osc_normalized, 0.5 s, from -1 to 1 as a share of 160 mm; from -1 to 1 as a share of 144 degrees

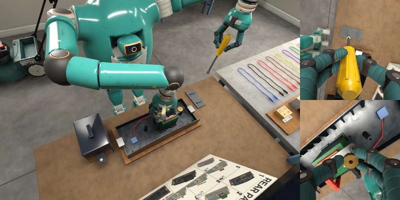R 479 -17 183, -1 -2 -100, -56 -83 3, 16, tips 0 -18 145, 12 14 146, -12 17 146. L 391 318 364, 0 0 -100, 99 16 0, 13, tips 0 16 145, 12 -12 145, -12 -16 146. Base. Camera 704 -227 742, -46 31 -83, 47 88 6

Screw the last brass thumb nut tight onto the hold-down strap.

[0.010, -0.012, -0.110, 0.000, 0.000, 0.003, 0.99, 0.000, -0.013, -0.002, 0.000, 0.000, 0.000, 0.000, 0.015, 0.004, 0.000, 0.000, 0.000, 0.000, 0.000, 0.000, 1.00, 0.000, 0.000, 0.000, 0.000, 0.000, 0.000, 0.000, 0.000, 0.000, 0.000, 0.000, 0.000]
